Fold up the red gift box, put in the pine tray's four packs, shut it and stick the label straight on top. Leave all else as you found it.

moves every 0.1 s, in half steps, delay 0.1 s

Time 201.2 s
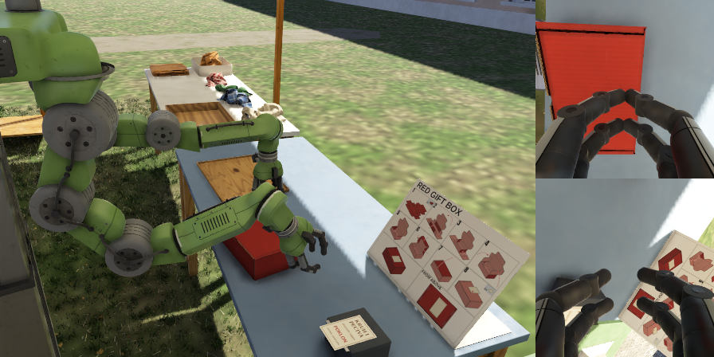C527 R538667465552579533545442568027t518479646i518521646m482521647r482479646e432640435 L508672550503600502585497552000t519506647i518494647m482493647r482505647e431608533

R513550387523542498500
R512550390521542499500
R509544399521538499500
R505538413516532498500 Lt500497498
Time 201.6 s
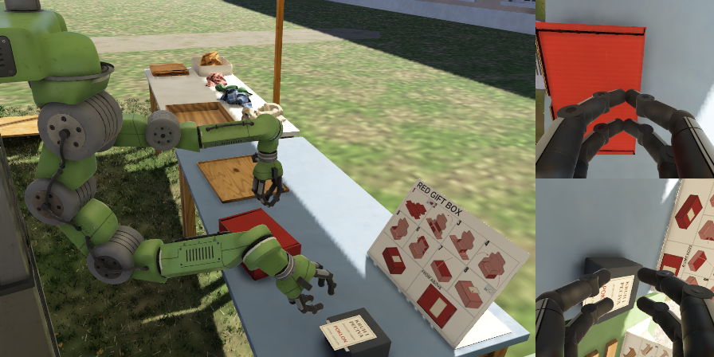C527 R540677441561573530561432541027t518479646i518521646m482521647r482479646e426642433 L508673551503600502585497552000t519507647i518494647m482493646r482505647e431608533

R503522448508520499500 Li500505498m500504498
R500508483502508499500 Li500504498r500496498
hold
hold
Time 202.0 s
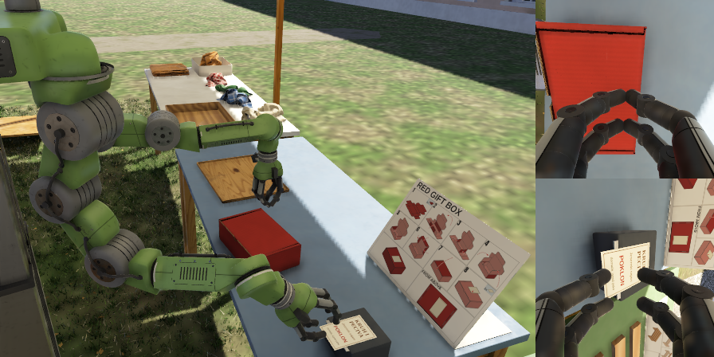C527 R541682428566571526566429525027t518479646i518521646m482521647r482479646e425643432 L508673550503600502585496552000t519507646i518494647m482493646r482505646e431608533

Li500504498
hold
R496498501 L496496499
R495498504
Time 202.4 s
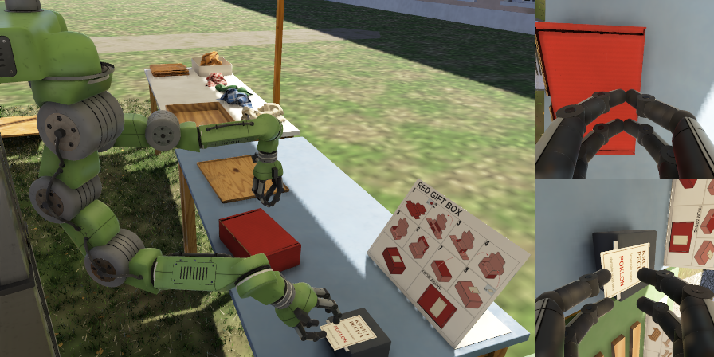C527 R541682429566571526566429526027t518479646i518521646m482521647r482479646e425643432 L508673550503600502585497552000t519507646i518494647m482493646r482505646e431608533

hold
L496498501t500498498
Lm500504498
hold
R502512499e506488498 Lt500497499e503488501
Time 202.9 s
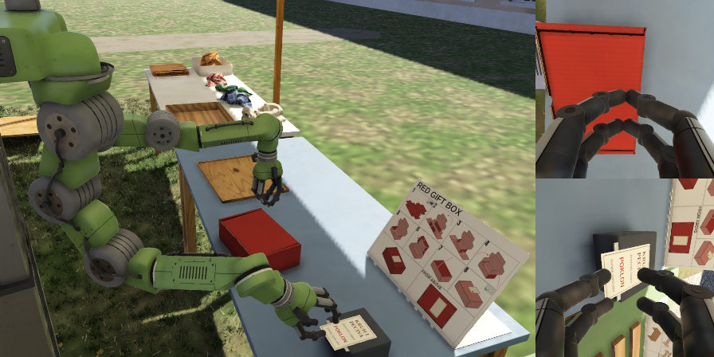C527 R541682429566571526566429526027t518479646i518521646m482521647r482479646e425643432 L508672550503600502585497552000t519507646i518494646m482493646r482505646e431608533

R510540499
R517556500
R522556501 Lr500497498
R525536504
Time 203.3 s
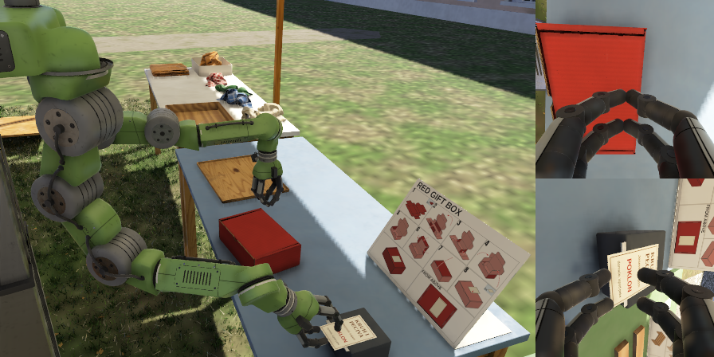C527 R543689429566571526566429526027t518479646i518521646m482521647r482479646e427643432 L508672550503600502585497552000t519507646i518495646m482493646r482505646e431606533

R526516508500500500500 Li500503498m500503498
R519498510t500504500i500496500m500495500r500504500
R506488504 Lm500503499
R494488500t500504500m500495500r500505500
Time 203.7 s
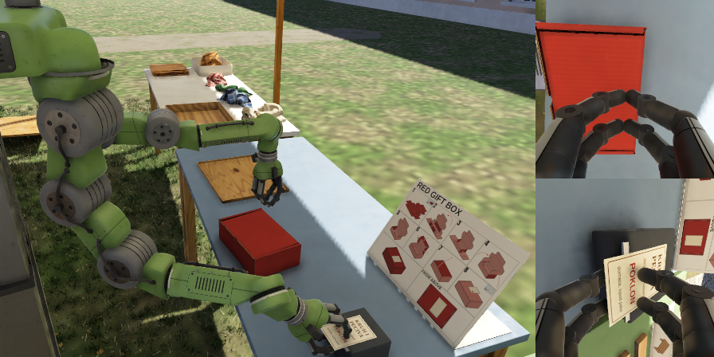C527 R549694430566571526566429526026t518479646i518521646m482520647r482480646e432643431 L508672550503600502585497552000t519507646i518494646m482493645r482506646e431606533

R493488498t500504500i500496500m500494500r500505500
R493492498t500504500i500496500m500495500r500505500 Lt500498499
Rt500504500i500496500m500494499r500505500
R494496500t500504500i500496500m500494499r500505500
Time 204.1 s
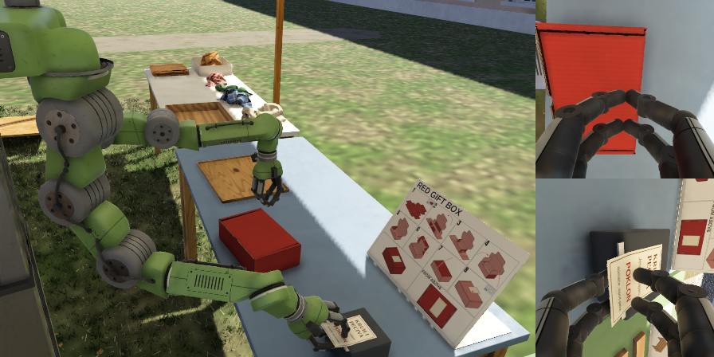C527 R548692430566571526566429526015t518485646i518516646m482514647r482486646e432643431 L508672550503600502585497552000t519507646i518494646m482492646r482505646e431606533

R494494500t500504500i500496500m500495500r500505500
Rt500504500i500496500m500496500r500505500
R496500499t500504500i500496500m500496500r500505500
R496500499t500504500i500496500m500496500r500505500
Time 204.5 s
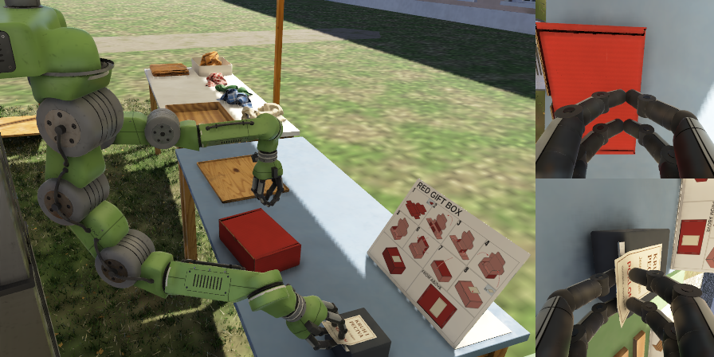C527 R548692430566571526566429526006t518490646i518511646m482508647r482491647e431643431 L508672550503600502585497552000t519507646i518494646m482492646r482505646e431606533

R496498499t500504500i500496500m500499500r500501500
Rt500504500i500496500m500500499
Rt500501500i500499500m500496499r500503499
R498496501t500512493i500482490m500478489r500521489
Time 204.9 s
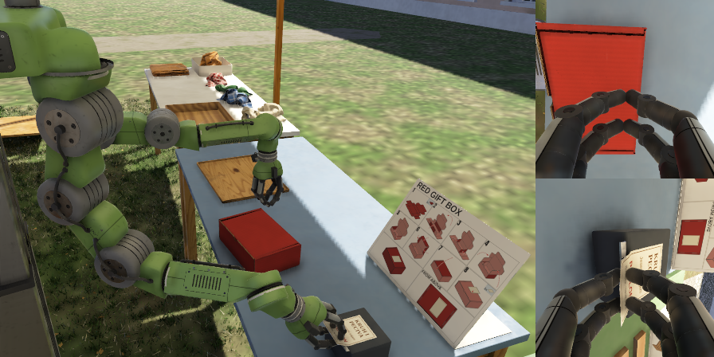C527 R547692430566571526566429526000t518493647i518509647m482508647r482493647e431643431 L508672550503600502585497552000t519507646i518494646m482492646r482505646e431606533

Rt500524485i500466477m500463476r500536476
Rt501531478i500457466m500455463r500544464
R499482503i500459467m500455463
R506452504t500528480m500456464
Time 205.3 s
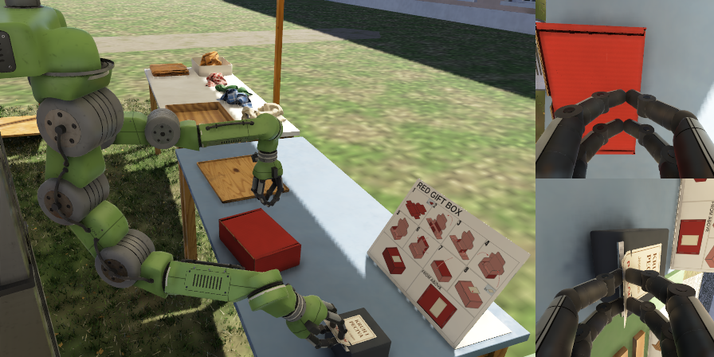C527 R548692430566571526566429526000t518496645i518506645m482506646r482496646e431643431 L508672551503600502585497552000t519507646i518494646m482492646r482505646e431606533

R513424506i500460468r500541466
R518406508
R511400519
R498396537501498497500
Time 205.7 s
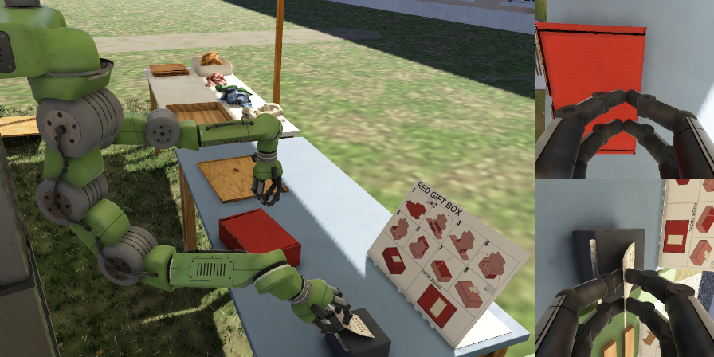C527 R550678431566571526566429526000t518496645i518506645m482505646r482496646e434640430 L508672550503600502585497552000t519507646i518494646m482492646r482505646e431606533

R478420563
R454458591503496497500
R439488609502496495500
R432498613502496493500
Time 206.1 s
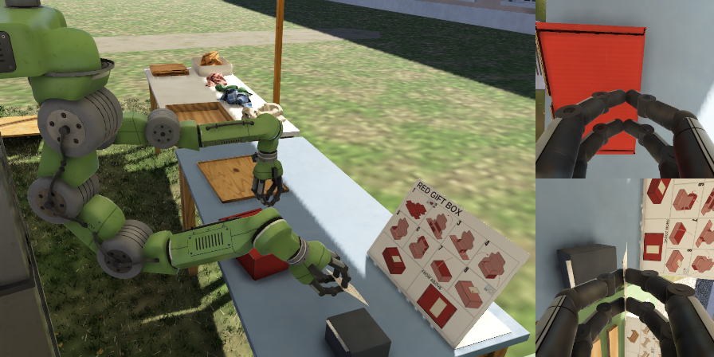C527 R547662443567570527565428526000t518496645i518506645m482505646r482496646e430638433 L508672550503600502585497552000t519507646i518494646m482492646r482505646e431606533

R432500613504496492500
R434502613504496494500
R434504613504496494500
R434508613506496492500 Lr500496499
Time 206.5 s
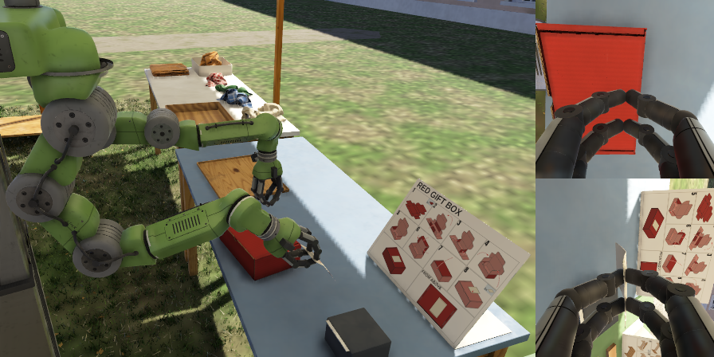C527 R533662468569566529561425526000t518496645i518506645m482505646r482496646e416639433 L508672551503600502585497552000t519507646i518494646m482492646r482505646e431606533

R434512613507494489500
R435516610508490487500
R435522608509490484500 Lr500496498
R433524611509490484500
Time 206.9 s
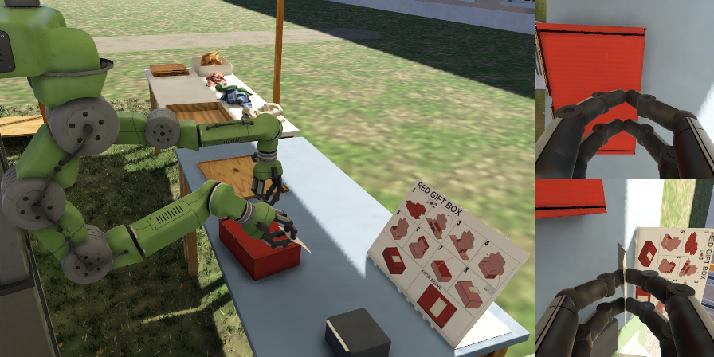C527 R520665492573560534554420525000t518496645i518506645m482505646r482496646e411639428 L508672551503600502585497552000t519507646i518494646m482492646r482505646e431606533

R433524611509490484500
R435526610509490484500
R440524604509490484500
R444520594508492487500
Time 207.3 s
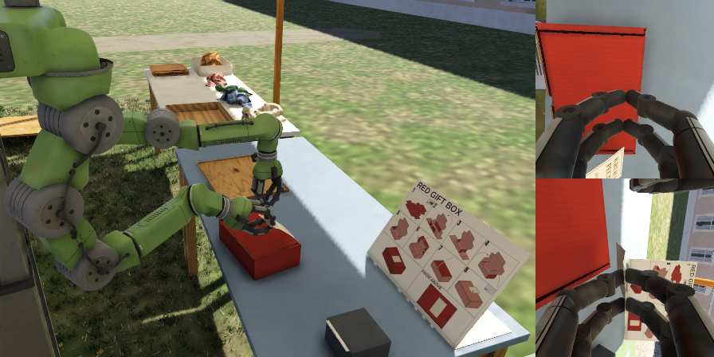C527 R507670515577548542542412523000t518496645i518506645m482505646r482496646e414642426 L508672551503600502585497552000t519507646i518494646m482492646r482505646e431606533

R457514569507494491500
R477506531
hold
R499498498500498500500
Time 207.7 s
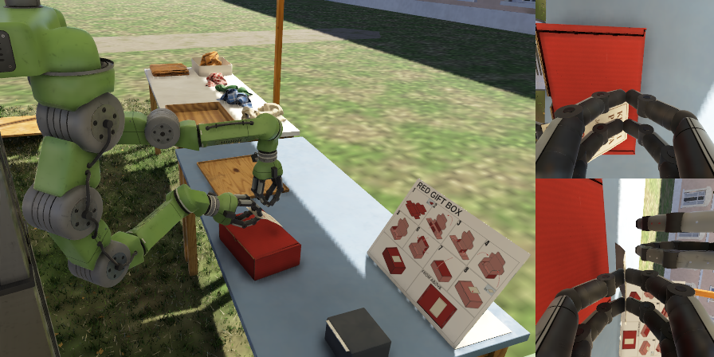C527 R498673530578541547535409521000t518496645i518506645m482505646r482496646e417645430 L508672551503600502585497552000t519507646i518494646m482492646r482505646e431606533

hold
hold
R499520498503500501500t500527482i500460469r500542465 L507522478
R499538498505500502500 L516544456
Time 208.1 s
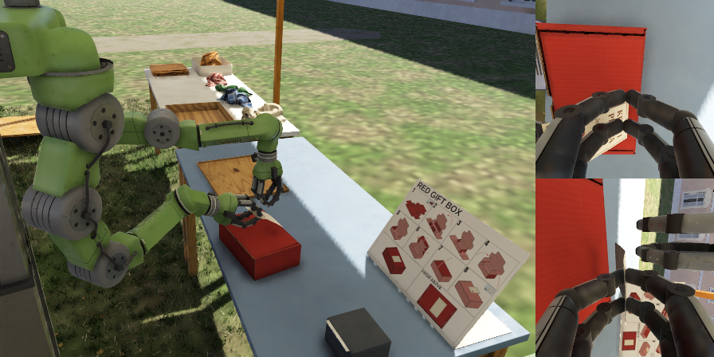C527 R498673530578541548535409521000t518496645i518506645m482505646r482496646e417644430 L508672550503600502585497552000t519507646i518494646m482492646r482505646e431606533

R496542495 L520556444
R491536493 L522550448502502499500
R486534490 L511532466
R485528493
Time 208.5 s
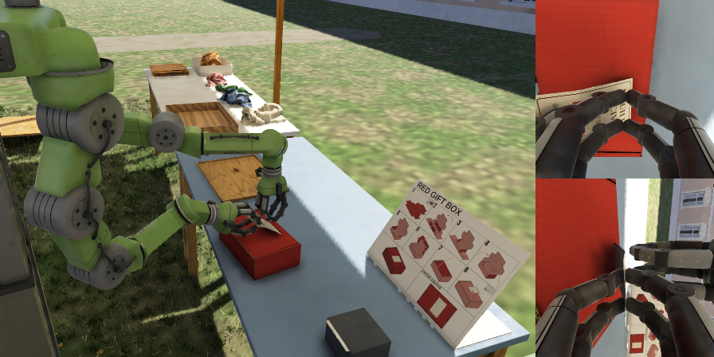C527 R498681529578541548536409519000t518496645i518506645m482505646r482496646e417646430 L512683541502600502586497551000t519507646i518494646m482492646r482505646e435607528

R488516496500498500500
L496498501
hold
Lr500497499
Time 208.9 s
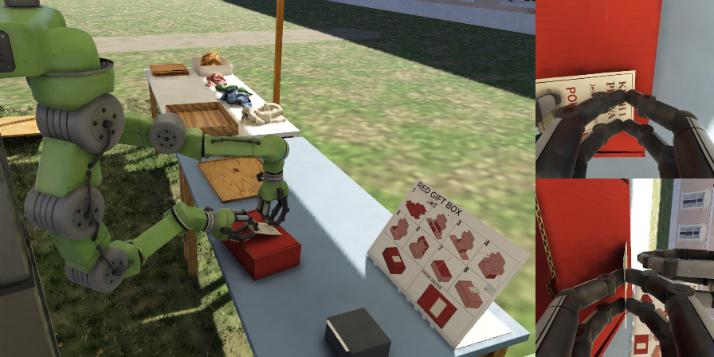C527 R496685528577541549536409519000t518496645i518506645m482505646r482496646e416646428 L513684539503600502586496551000t519507646i518494646m482492646r482505646e436608528

hold
hold
R499498498 L497498499r500497498
R499500496 L497498499
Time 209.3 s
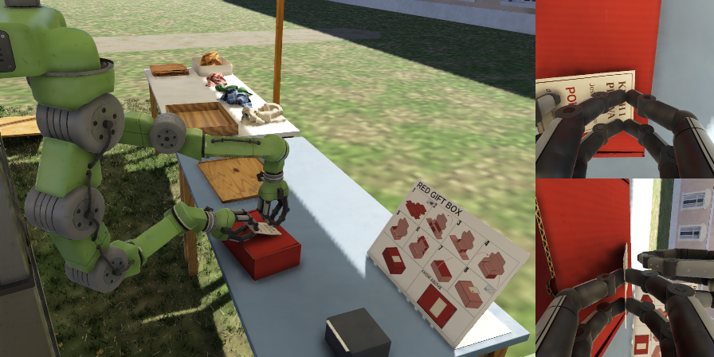C527 R496685528577541549536409519000t518496645i518506645m482505646r482496646e416646428 L513684539503600502586496551000t519507646i518494646m482492646r482505646e436608528

hold
hold
R498498501
Rt500526482m500456463
L497508499
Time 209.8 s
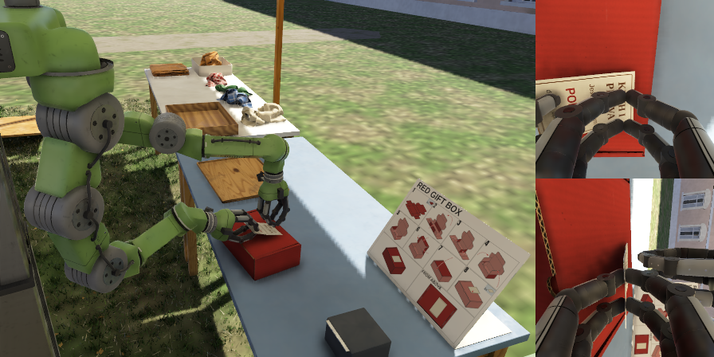C527 R496685528577541549536409519000t518496645i518506645m482505646r482496646e416646428 L513684539503600502586496551000t519507646i518494646m482493646r482506646e436608528

L497524499r500496499
L496536499498500501500
L498538501
L497530499499498498500
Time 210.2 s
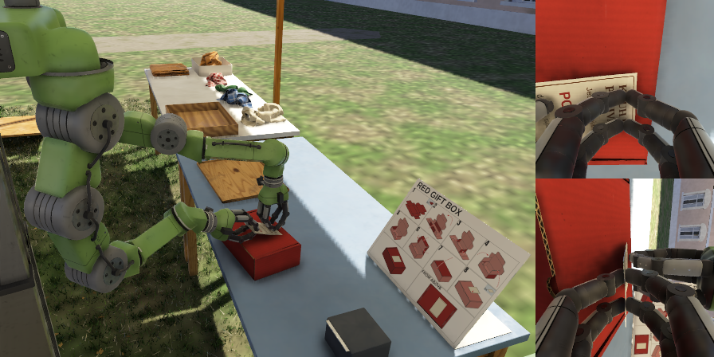C527 R496685528577541549536409519000t518496645i518506645m482505646r482496646e416646428 L513689539502600502586497551000t519507646i518494646m482493646r482506646e437608528

L496516499i500503499
hold
Lr500497499
hold
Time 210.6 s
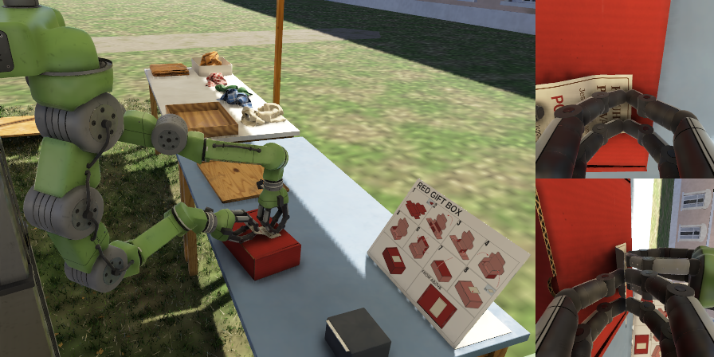C527 R496685528577541549536409520000t518496645i518505645m482506646r482496646e416646428 L513691539504600501585496552000t519507646i518495645m482492645r482505646e437609528

R497494499t500515492i500478488m500474485r500524485
R497492499t500500501i500499500m500499500r500501500 Lm500503499r500498499
R498488501t500499500i500501500m500501500r500499500
R498488501t500499500i500501500m500501500r500499500
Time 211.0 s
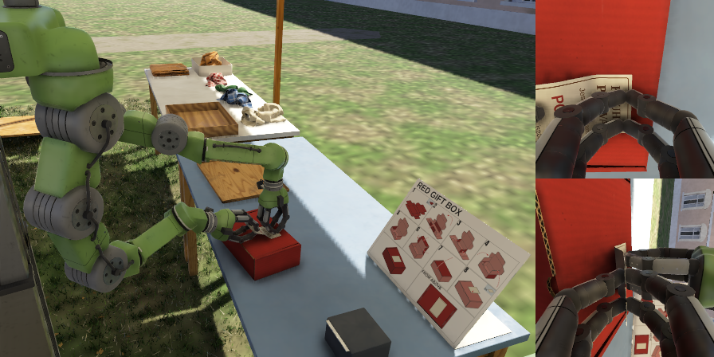C527 R496685528577541549536409520000t518495646i518506646m482506647r482496646e416646428 L513691539504600501585496552000t519507646i518494645m482492645r482505645e437609528

Rt500501499i500499499m500499499r500501499
R497494499t500502499i500500499m500500499r500502499
Rt500495499i500506500m500507500r500494499
Rt500487499i500515501m500515500r500486499
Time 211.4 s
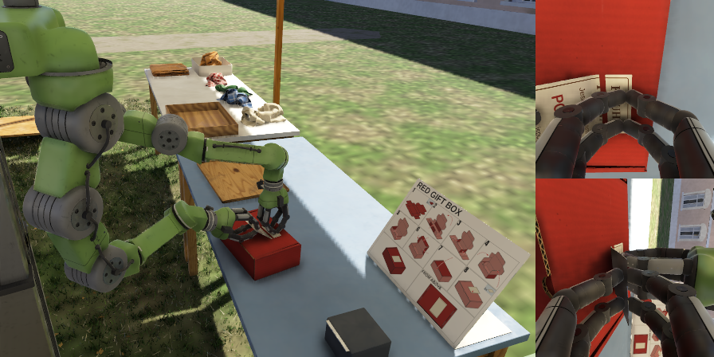C527 R496684528577541549536409519000t518492647i518507646m482507647r482492647e416646428 L513691539504600502585496552000t519507646i518494645m482492645r482505645e437609528

Rt500479499i500520501m500519500r500478498
R498498501t501478499m500515500r500477498 Lm500502499
Rt501482498r500482497 Li500502500r500499499
Rt501488499r500489498 Lt500504501i500495502m500495502r500505502
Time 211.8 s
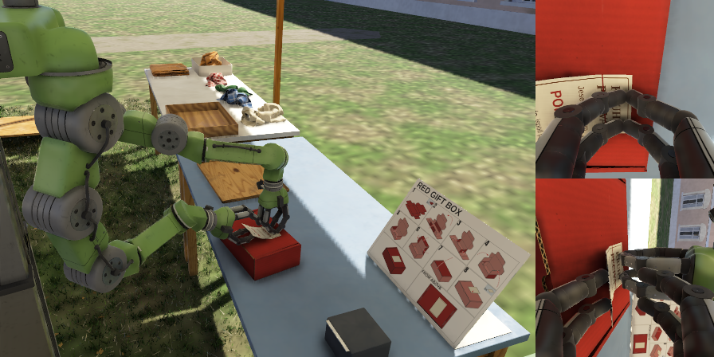C527 R496683528577541549536409519035t518473646i518524646m482524647r482473646e416646428 L513691539504600502585496552000t519507646i518495645m482492645r482505645e437609528

R492500496t500501500i500496499m500495499r500502500 Lt500502501i500498502m500497502r500504502
R476500487t500507501r500506501
R465498479t500509501r500506501
R459494474i500498500r500505500 Lt500499500i500500501m500500501r500501501
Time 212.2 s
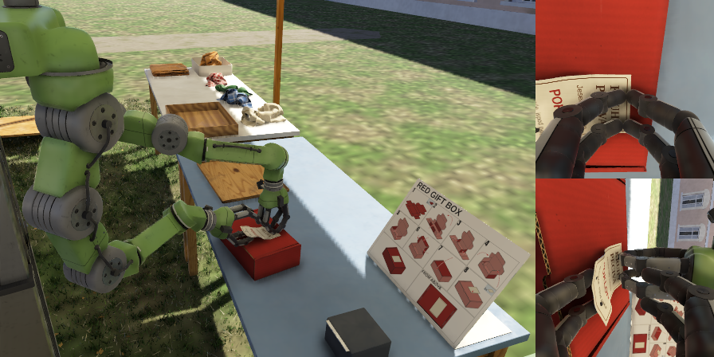C527 R495683528577540549536408519043t519465646i518524646m482524646r482467646e416646427 L513691539503600502585496552000t519509646i518493646m482490646r482506646e437609528

R467496480r500503500 Li500500501m500500501
R484498491i500499500r500503500 Lt500498500m500502500r500499500
Rt500501500i500498500m500499500 Li500501500
Lt500497500m500503500r500498500
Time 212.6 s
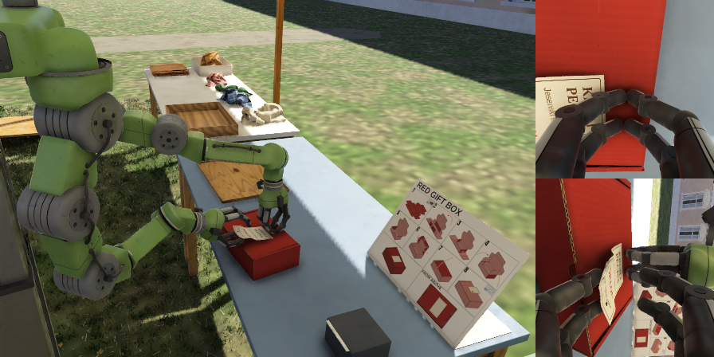C527 R489683524577540549536409519035t519471646i518523646m482522646r482472646e414645422 L514691539504600502585496552000t519509646i518494646m482491646r482507646e437609528

Rt500502500 Lt500497500
Rt500501500 Lt500501500m500503500r500501500
R495498498i500501501r501500501 L491512499t500498499i500503499m500503499r500497499
R478496487r501500501 L491500499
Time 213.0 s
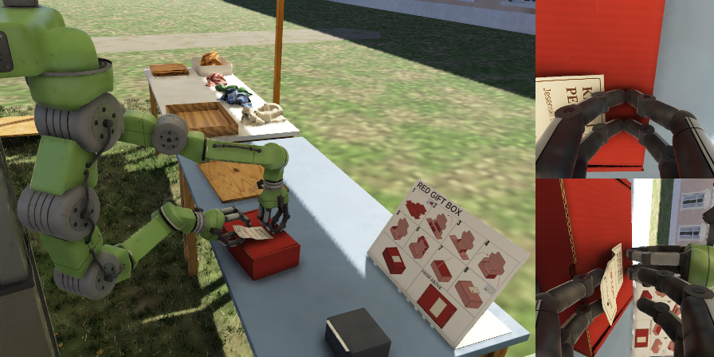C527 R489683524577541549536409519032t519473646i518521646m482521646r482473646e414645422 L514691539504600502585496552000t519508647i518493646m482492646r482507646e437609528

R465490472r501500500 L489488498t500497499i500503499m500503499r500496499
R475472454496502506500i500499499 L477486489
R493452439491502512500i500499499m500501500 L467490480
R509440429488502513500t500498500i500501499m500502500r500498499 L473510484
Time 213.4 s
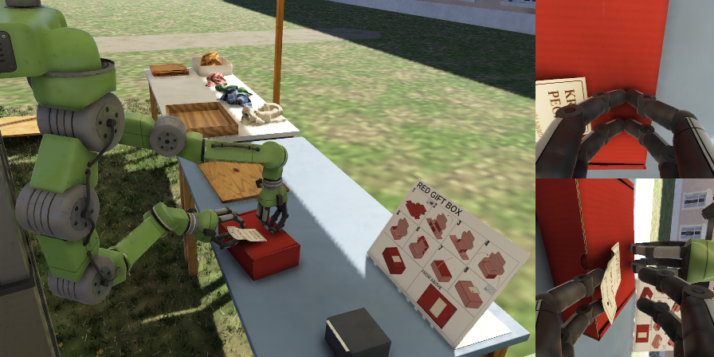C527 R484680518576543548538410520033t519473646i518522646m482521646r482474646e413643415 L512690538503600502585496552000t519508646i518494646m482493646r482506646e434610527

R518436430486500514500t500497500i500503500m500503500r500497500 L487522494
R521442439488500513500t500496500i500504500m500503500r500496500 L498518501
R519454453491500510500t500493500i500508500m500508500r500493500 L499510503m500502499
R512476474494502506500t500487501i500515501m500515501r500486501 L499498503
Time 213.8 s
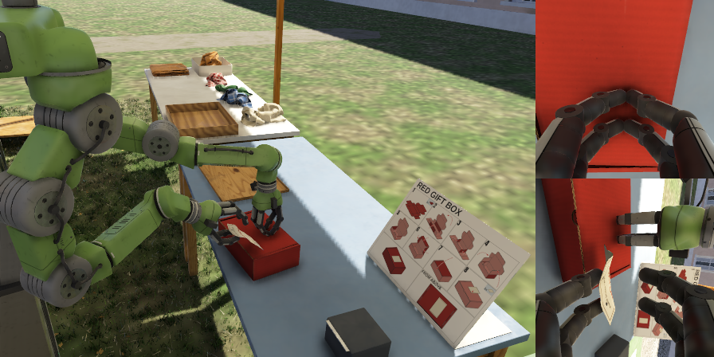C527 R487668504571554544547416528037t519470646i518523646m482523646r482471646e405637409 L508691536504600502585496552000t519507646i518494646m482493646r482506646e432613526

R506492492t500480500i500520501m500520501r500479500 L494486500
Rt500474499i500521501m500522501r500473499 L480484490
Rt499472497i500521500m500521500r500471497 L465492479
Rt499473496i500520500m500520500r500470496 L468510482
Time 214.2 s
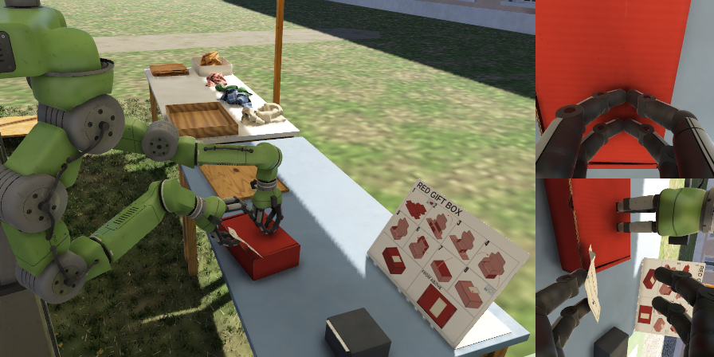C527 R489665500570558542549418530077t519450646i518542647m482542647r482451646e403636409 L507690536503600502585497552000t519507646i518494646m482492646r482506646e429614526

Rt499474494i500519500m500519500r500471494 L485522493
Rt500484497i500519500m500519500r500475493 L497518499
Rt500494499m500513499r500484494 L499508503
Rt500501502r500495498 L499496503
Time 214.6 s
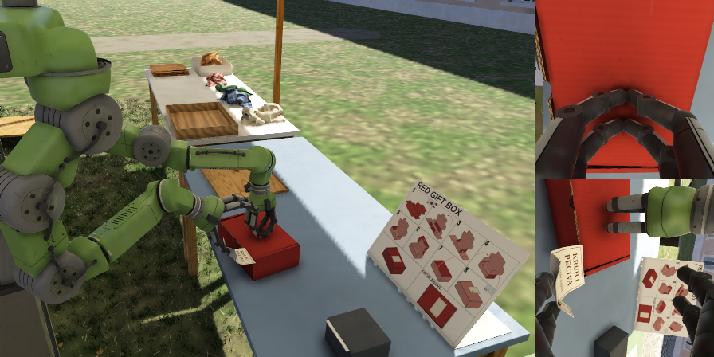C527 R488664500570557542549418530126t518417641i518567647m482567647r482415641e403635409 L503691533504600502585496552000t519507646i518494646m482492646r482505646e426616525

Rt500505504r500503502 L496486499
Rt500508505r500507505 L479482488
Rt501509504r500509505 L463492479
Rt501508503r500510505 L469510484
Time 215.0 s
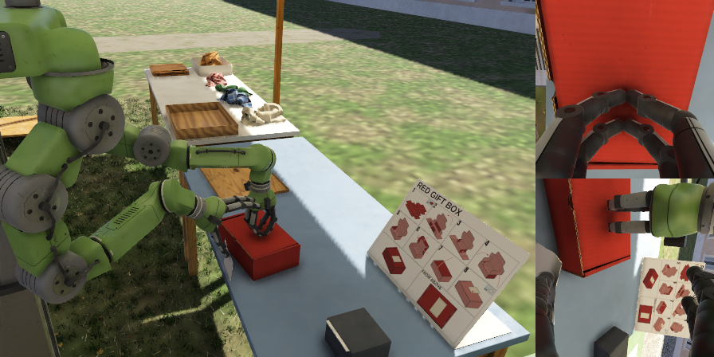C527 R489665500570558542549418530126t518420644i518574647m482574646r482412640e403636409 L502690533503600502585496552000t519507646i518494646m482492646r482506646e424617524

Rt501506502r500510504 L487522494
Rr500508503 L497518499
Rr500506502 L500506500
Rr500505502 L498496501
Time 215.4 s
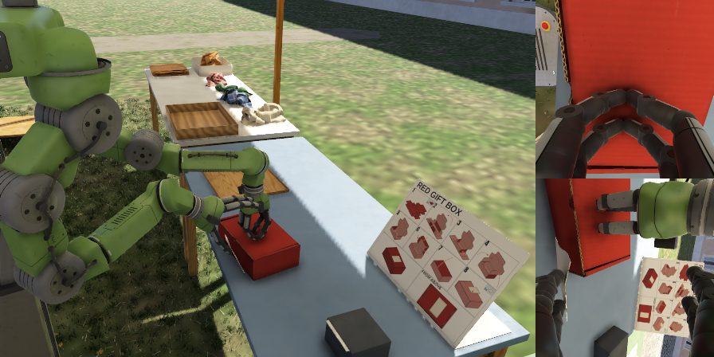C527 R488664500570557542549418530126t519428648i518574647m482574646r482424646e403635409 L499692530504600502585496552000t519507646i518494646m482492646r482505646e421619523

Rt500499500r500503501 L496484499
Rt500498499 L481482490
L465490479
Rt500498499 L468510482
